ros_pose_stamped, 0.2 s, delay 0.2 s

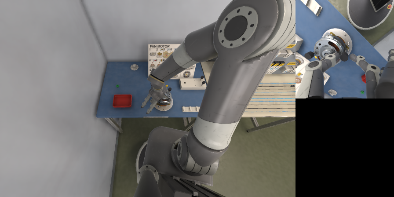R 398 175 139, 11 -9 -99, -77 62 -14, 29, tips 0 -27 176, 30 125 157, 0 25 178, -30 124 157. Base. Camera 3 171 873, 46 10 -88, 21 -98 0
pose: {position: {x: 0.3980, y: 0.1752, z: 0.1388}, orientation: {x: -0.433, y: 0.899, z: -0.064, w: 0.029}}
gripper: {position: 0.0293}
thumb: {thumb_x: 0.0000, thumb_y: -0.0274, thumb_z: 0.1761}
index: {index_x: 0.0303, index_y: 0.1247, index_z: 0.1567}
middle: {middle_x: 0.0000, middle_y: 0.0252, middle_z: 0.1779}
ring: {ring_x: -0.0303, ring_y: 0.1244, ring_z: 0.1574}
base: {forward: 0.0000, left: 0.0000, turn_left: 0.000}

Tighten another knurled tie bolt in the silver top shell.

pose: {position: {x: 0.3971, y: 0.1727, z: 0.1386}, orientation: {x: -0.760, y: 0.647, z: -0.045, w: 0.054}}
gripper: {position: 0.0287}
thumb: {thumb_x: 0.0000, thumb_y: -0.0279, thumb_z: 0.1761}
index: {index_x: 0.0303, index_y: 0.1241, index_z: 0.1573}
middle: {middle_x: 0.0000, middle_y: 0.0249, middle_z: 0.1778}
ring: {ring_x: -0.0303, ring_y: 0.1240, ring_z: 0.1576}
